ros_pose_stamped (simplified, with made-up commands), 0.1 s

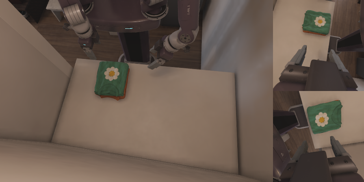R 285 -81 243, 1 0 -100, 100 0 1, 79. L 301 200 229, 4 -56 -82, -100 -1 -4, 79. Base. Camera 706 249 916, -32 -14 -94, -14 99 -9
right_pose: {position: {x: 0.2847, y: -0.0805, z: 0.2425}, orientation: {x: 0.708, y: 0.706, z: 0.003, w: 0.001}}
right_gripper: {position: 0.0789}
left_pose: {position: {x: 0.3014, y: 0.2005, z: 0.2287}, orientation: {x: 0.673, y: -0.678, z: 0.225, w: 0.193}}
left_gripper: {position: 0.0794}
base: {forward: 0.0000, left: 0.0000, turn_left: 0.000}

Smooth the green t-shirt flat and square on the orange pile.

finished: true
